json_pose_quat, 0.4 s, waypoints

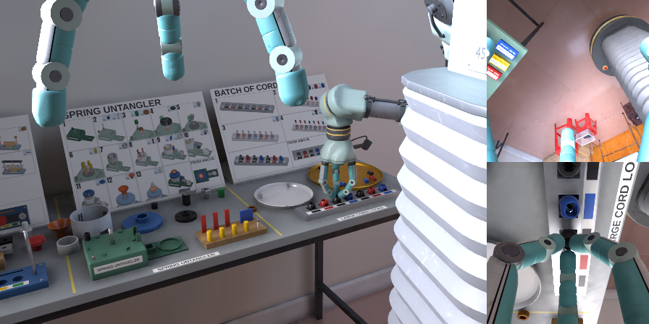R 154 -502 44, 0 0 -100, 24 97 0, 8, tips 0 -12 146, 9 5 146, -11 6 147. L 538 261 496, 0 0 -100, 0 -100 0, 142, tips 0 82 147, 71 -41 147, -71 -41 147. Base. Camera 536 581 553, -12 -93 -34, -99 15 -5
{"right": {"position": [0.154, -0.502, 0.044], "rotation": [0.002, 0.119, 0.993, 0.000], "gripper": 0.008, "thumb": [0.000, -0.012, 0.146], "index": [0.009, 0.005, 0.146], "middle": [-0.011, 0.006, 0.147]}, "left": {"position": [0.538, 0.261, 0.496], "rotation": [0.000, 1.000, 0.000, -0.001], "gripper": 0.142, "thumb": [0.000, 0.082, 0.147], "index": [0.071, -0.041, 0.147], "middle": [-0.071, -0.041, 0.147]}, "base": [0.000, 0.000, 0.000]}

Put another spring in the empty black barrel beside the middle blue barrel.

{"right": {"position": [0.154, -0.502, 0.053], "rotation": [0.002, 0.126, 0.992, 0.003], "gripper": 0.010, "thumb": [0.000, -0.013, 0.146], "index": [0.011, 0.006, 0.146], "middle": [-0.012, 0.007, 0.147]}, "left": {"position": [0.538, 0.260, 0.497]}, "base": [0.000, 0.000, 0.001]}
